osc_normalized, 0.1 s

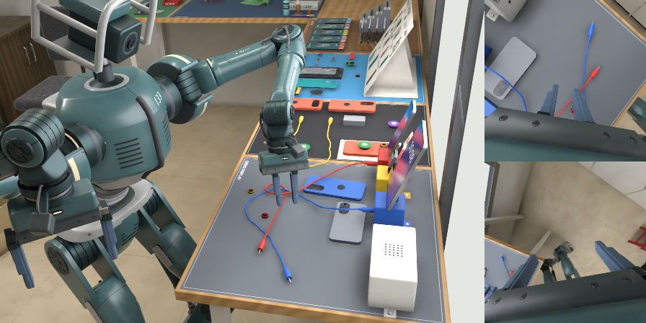R 374 -420 314, 0 -1 -100, -50 -86 1, 110. L 412 144 90, 21 -22 -95, -73 -68 0, 28. Base. Camera 936 -747 818, -50 69 -51, 83 55 -7

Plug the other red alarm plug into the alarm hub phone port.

[0.000, 0.000, 0.000, 0.000, 0.000, 0.000, -1.00, -0.032, -0.130, -0.020, -0.002, -0.002, -0.123, 0.50, 0.000, 0.000, 0.000]
